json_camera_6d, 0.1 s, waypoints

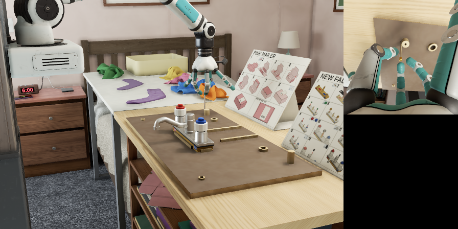R 141 -100 1670, 2 97 25, -49 23 -84, 25, tips 0 -21 147, 113 -37 129, 12 16 146, -12 16 146, -110 -36 132. Base. Camera 457, -2 -97 -26
{"arm": {"position": [0.141, -0.100, 1.670], "rotation": [0.870, 0.106, -0.482, -0.493, 0.233, -0.838], "gripper": 0.025, "thumb": [0.000, -0.021, 0.147], "index": [0.113, -0.037, 0.129], "middle": [0.012, 0.016, 0.146], "ring": [-0.012, 0.016, 0.146], "little": [-0.110, -0.036, 0.132]}, "base": [0.000, 0.000, 0.000]}

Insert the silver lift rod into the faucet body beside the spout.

{"arm": {"position": [0.140, -0.101, 1.670], "rotation": [0.864, 0.111, -0.491, -0.503, 0.231, -0.833], "gripper": 0.019, "thumb": [0.000, -0.017, 0.147], "index": [0.113, -0.037, 0.130], "middle": [0.010, 0.013, 0.146], "ring": [-0.010, 0.013, 0.146], "little": [-0.113, -0.037, 0.128]}, "base": [0.000, 0.000, 0.000]}
